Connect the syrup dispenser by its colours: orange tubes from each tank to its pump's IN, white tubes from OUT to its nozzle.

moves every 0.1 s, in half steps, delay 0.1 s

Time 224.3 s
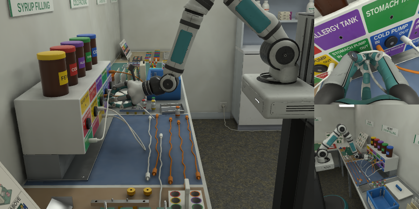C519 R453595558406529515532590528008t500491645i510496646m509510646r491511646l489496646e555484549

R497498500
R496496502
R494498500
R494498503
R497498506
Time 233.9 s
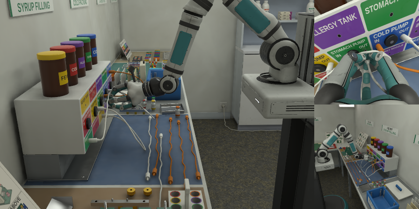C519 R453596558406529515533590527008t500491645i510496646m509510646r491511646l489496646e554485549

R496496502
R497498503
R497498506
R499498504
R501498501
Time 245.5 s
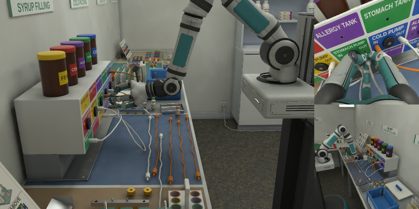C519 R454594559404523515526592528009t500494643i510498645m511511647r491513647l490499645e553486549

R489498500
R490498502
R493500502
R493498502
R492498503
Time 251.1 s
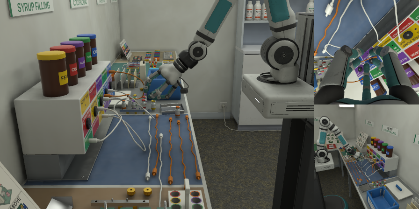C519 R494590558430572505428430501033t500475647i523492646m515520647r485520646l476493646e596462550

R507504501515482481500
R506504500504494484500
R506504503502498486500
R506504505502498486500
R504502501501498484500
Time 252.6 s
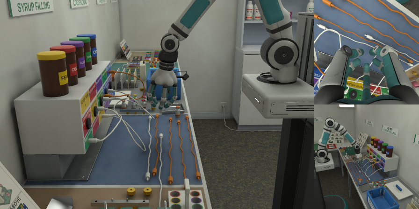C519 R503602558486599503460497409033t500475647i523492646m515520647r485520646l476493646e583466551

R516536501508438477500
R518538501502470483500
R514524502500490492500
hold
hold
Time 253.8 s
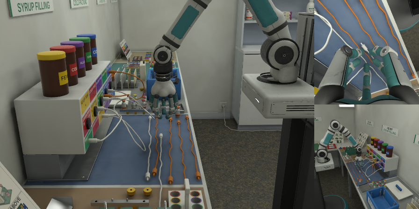C519 R505617558501600504498504400033t500475647i523492646m515520647r485520646l476493646e567474552

R487568502500500503500
R493562502
R497554503
R500540503
R501524501
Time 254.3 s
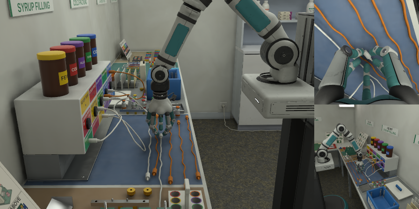C519 R503632558500600504498504400033t500475647i523492646m515520647r485520646l476493646e557482552

R501512501
R501506501t500502500i499501500m499499500r501499500l501500500
R503502500t500505500i496502500m497496500r503497500l504501500
Rt500505500
R501500499t500505500i495501500m497496500r503496500l504501500
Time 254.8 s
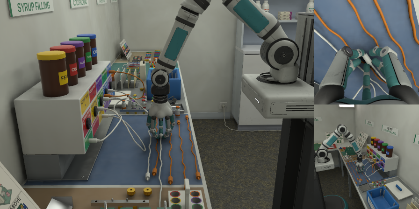C519 R503635558500600504498504400029t500478647i522493647m513518647r487518646l478493646e554484553

R501500499t500506500i495501500m500500499r499500500l504501500
Rt500501499i495501500m500500499r499501500l504501500
Ri495502500l504501501
Ri495502500l504501500
Ri495502500l505502500
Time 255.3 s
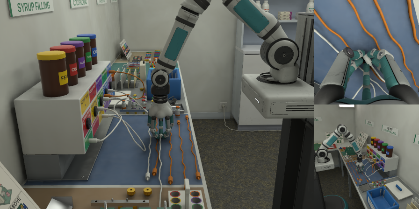C519 R503635558500600504498504400028t500479647i514495647m513518647r486518647l484495647e554484552

R503500503l506502500
R508500512500502500500i500500499r501500500l505502500
R514500524500504500500t500502499i495501497m498498499r503498499l503501498
R517500529t500506498i490503495m495494497r506492496l508502495
R515500528499502499500t500507497i487503494m493492495r507491495l510503493
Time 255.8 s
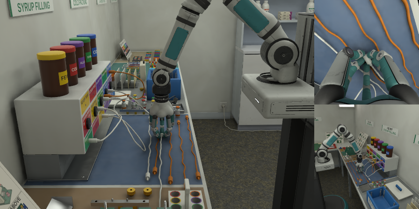C519 R505635562500600504496504400026t500481646i513497647m513517646r487518647l487496647e555484554

R511500518t500502498i495501496m496496497r504495496l504501496
R505502507t500492501i507496499m501504500r499504500l493496499
Rt500487502i515493500m505509501r496509501l486493500
R501500501t500488502i517493501m505510502r496509502l484493501
R501500501i512496501m504508501r497507501l489496501
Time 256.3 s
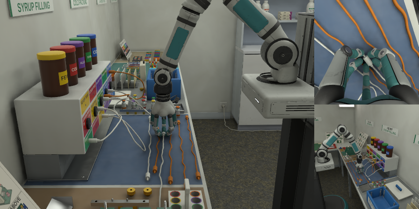C519 R506636564501600503496503400038t500472647i523492646m516521646r484522646l477492646e555484556

Rm502503501
R501498501l497499501
R501494501l497498501
R501490501
R501482501r500500501l499499500
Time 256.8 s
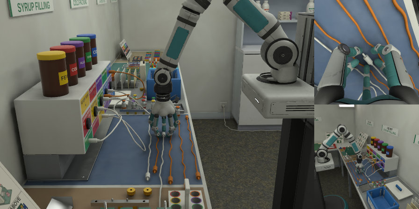C519 R506635564501600504496504400045t500470647i529491647m518524647r482525646l471491646e555484556

R503460500r500499500l501500500
R503440500t500502500i498500500m498498500r501498500
R504440501t500505500i495501500m496495500r503496500l505502500
R504454501t500505500r503496500
R503474500t500504500i496502500l505502500
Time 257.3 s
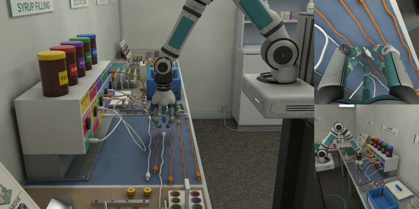C519 R507622564500600504496504400037t500474647i525491647m515521647r484522647l474491647e565476555

Rt500503499i496502498m497496498r503496498l504502498
Rt500501500i499501500m500500499r501499500l502501500
hold
hold
R501498501
Rm500500501
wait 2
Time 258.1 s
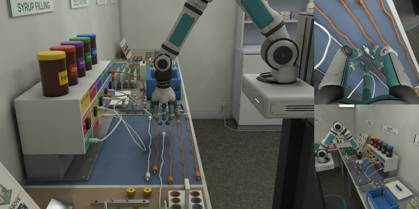C519 R507621564500600504496504400033t500476647i524493647m514520647r486520647l477493647e565476555

R500524494500502500500
R497550489
R497556492
R501548496
R503534500
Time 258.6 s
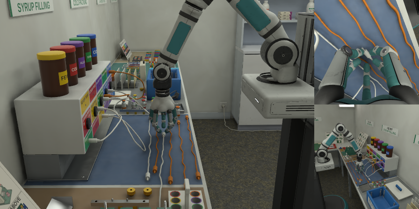C519 R506632562501600504495504400033t500476647i523493647m514520647r486520647l477493647e557482554

R501522501
R501514501
R501508501t500502500i498500500m498498500r501498500l502500500
Rt500502499i498501499m498497499r502497499l502501499
R503504503t500503499i496501498m497496498r503496498l504501498
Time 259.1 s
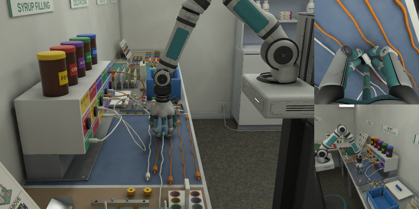C519 R506636562501600504495504400030t500476647i522493646m513518647r486519647l478493646e555484555

Rt500503499i496501498l504501498
R503500503503500500500i497501499l503501499
R503496500514500499500
R504492496528500499500
R503490494535500500500
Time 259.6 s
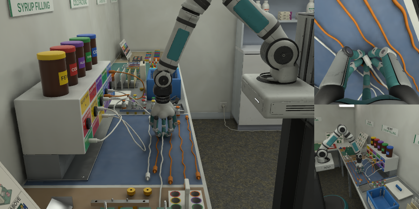C519 R506636562501599514495515401024t500479645i519494645m512516645r488516645l482494645e554484551

R501490493538500500500m499499500r501499500
R501490493540500498500
R500490494540500498500
R500492494540500498500t500501500m499499499
R500494492540500498500
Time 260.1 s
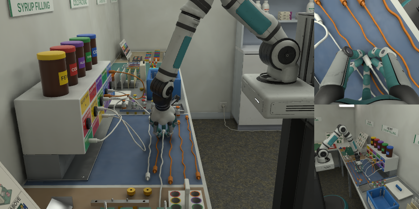C519 R506633561503587549496549413024t500479646i519494645m511516646r489516645l482494645e551488538

R502496491538500500500l501500500
R501496493538500500500i499500500r501499499
R501496493540500498500
R501498493540500498500m499499500
R502498491540500498500
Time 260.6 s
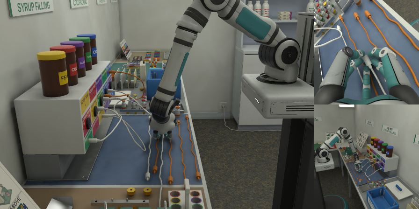C519 R506632559504564577497577436022t500480646i518494645m511515645r489515645l483494645e545500525

R502498491537500499500
R501498496525500499500
Rt500501500
Rt500499501i503499502m502502502r498503502l497499502
Rt500502501i500500502m500499502r500500502l500500502
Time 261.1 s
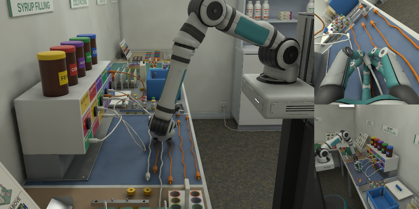C519 R506631558504548588498588452022t500480646i518494645m511515645r489515645l482494645e542508519

Rt500503501i498501502m499498502r501499502l502501502
Rt500505500i496501500m497496500r502497500l504501500
Rt500505500i495502500m496495500r503496500l505502500
Rt500505500i494502500m496495499r503496500l506502500
Rt500505500m499499499r501500500
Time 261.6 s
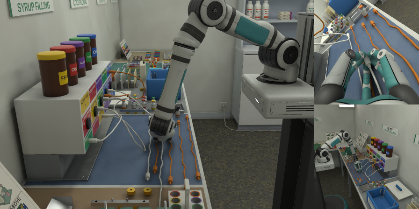C519 R506631558504548587498588452015t500485647i515495647m509512648r490513647l485495647e542508519

R501496501t500500499i494502499r500501499l501500499
Rt500501499i497501499m498498498r501498499l503501498
R501496501t500508496i489503494m491488493r508489494l513504493
R501494501t500517491i479507485m485480485r515480486l524508485
R501492501t500519488i475508480m483477481r517478482l528509480
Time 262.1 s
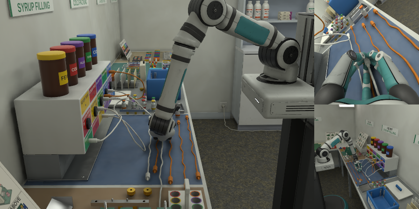C519 R505631558504548587498588452011t500488646i511496647m509510647r491512647l487496647e542508519

R503488503i474509480m482478481
R503480503t500518488m482478480r516478481l527509479
R501474501t500518488i474509480m482477480r517477481l528510479
R501468501t500519487i474509479m481477479r517477480l529510478
R501474501i473510478m481476478r517476479
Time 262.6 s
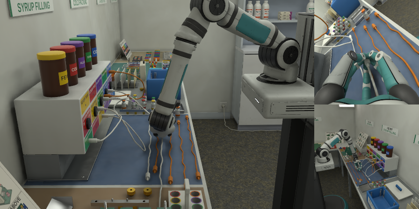C519 R506625558504548587498588452009t500489646i510496646m508510646r492511646l488496647e545503520

Rt500520487r518476479l530510477
R501496501t500520486i472510477m480475477r518475478l530510476
Rm480475476r518475477l531510475
Rt500521485i471511476m479474475r519474476l531511474
R502490518500504503500i470511475m479474474l532511474
R502474542499512504500t500522484i470511474r520473475l532511473
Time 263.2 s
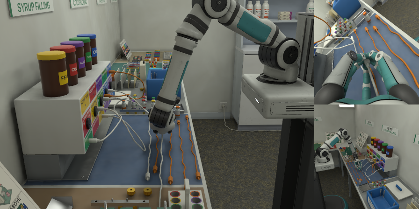C519 R506624558504548587498588452009t500490646i510496646m508509646r492511646l489496647e545502521

R500456574496520507500m478473473r520473474l533511472
R500442598496526513500t500523484i469511473m478472472
R499436608496528516500r521472473l534512471
R496434611498530517500t500523483i468511472m477472471l534512470
R494436604483516512500
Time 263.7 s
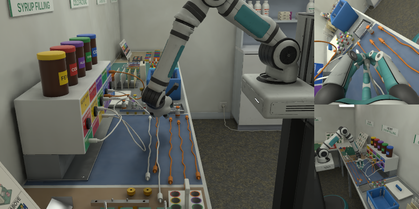C519 R505610581518552583478585452009t500490646i510496646m508509646r492511646l489496647e549490540

R492442597463492504500
R494446587452468502500
R495452577453452503500
R493458570458444507500
R488462563469442510500
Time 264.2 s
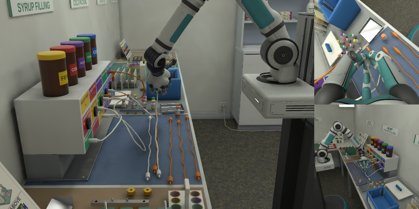C519 R503597605500579562488561422009t500490645i510497646m508509646r492511646l489496646e574471557

R487466559481442512500
R485470557488444519500
R480468563490452534500
R471466566489462547500
R459472565488472557500t501523483r521472472
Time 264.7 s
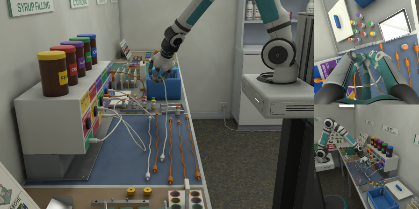C519 R497588621457582539518550415009t500490645i510496646m508509646r492511646l489496646e588466564

R448482556492474556500t501523483i469512473
R444494540510462545500
R441506522528450534500
R439516507538446532500
R432524491547446535500
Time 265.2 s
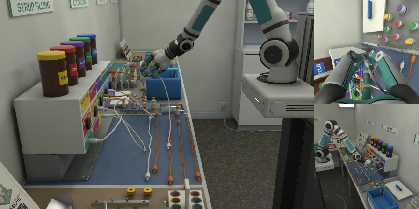C519 R483585631421557522524561424009t500490645i510497646m508509646r492511646l489496646e583471576

R426532477550448538500
R418536459541454535500
R416538444529464527500
R431532442516476515500
R454520452506486505500i468511472m478471471l534511471
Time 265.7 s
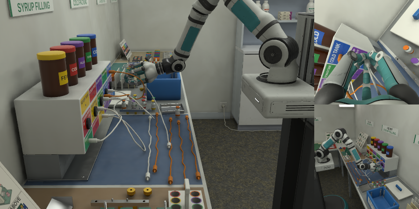C519 R462592624404526499525591466009t500490645i510497646m508509646r492511646l489496646e564489590

R479508473
R495502487
R501500496
hold
hold
